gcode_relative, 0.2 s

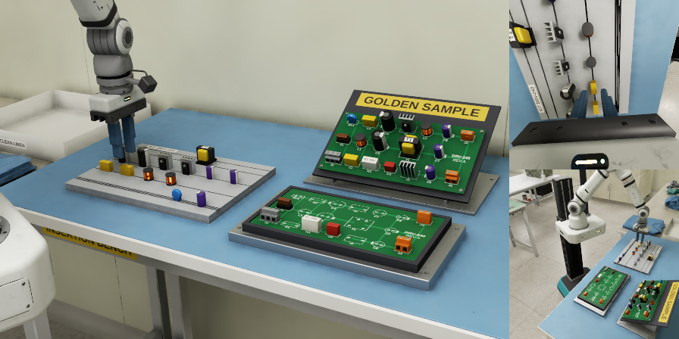R 451 293 71, -1 0 -100, -91 -41 1, 24. Base. Camera -53 -915 553, 51 76 -39, 82 -57 -5

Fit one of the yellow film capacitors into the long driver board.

G91 G1 X-0.1 Y0.2 Z-9.4 A0.0 B0.0 C-0.5 S24.4
